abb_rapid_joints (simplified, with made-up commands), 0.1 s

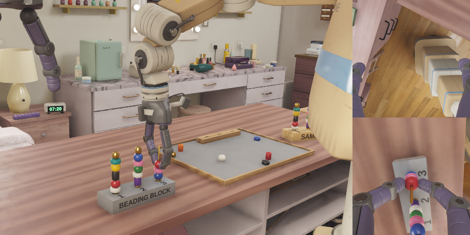R joints 91 -1 -123 61 -66 17 13, 440 -144 77, -5 -7 -100, -78 62 0, 15, tips 0 -16 146, 0 16 146. L joints 124 23 -122 78 -80 34 -131, 454 282 307, 0 0 -100, 0 -100 0, 126, tips 0 75 146, 0 -74 147. Torso joints 630. Base. Camera 95 687 410, 34 -91 -25, -93 -36 4
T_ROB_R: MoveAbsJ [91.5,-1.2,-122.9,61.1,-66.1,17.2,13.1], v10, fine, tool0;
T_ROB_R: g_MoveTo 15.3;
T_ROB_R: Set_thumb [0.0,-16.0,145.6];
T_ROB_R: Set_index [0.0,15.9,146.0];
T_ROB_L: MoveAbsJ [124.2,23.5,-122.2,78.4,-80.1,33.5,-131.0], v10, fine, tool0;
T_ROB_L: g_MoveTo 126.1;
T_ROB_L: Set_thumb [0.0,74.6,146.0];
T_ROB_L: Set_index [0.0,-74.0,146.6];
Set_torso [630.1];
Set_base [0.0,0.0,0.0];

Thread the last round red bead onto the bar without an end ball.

T_ROB_R: g_MoveTo 0.4;
T_ROB_R: Set_thumb [0.0,-15.0,145.6];
T_ROB_R: Set_index [0.0,13.9,146.0];
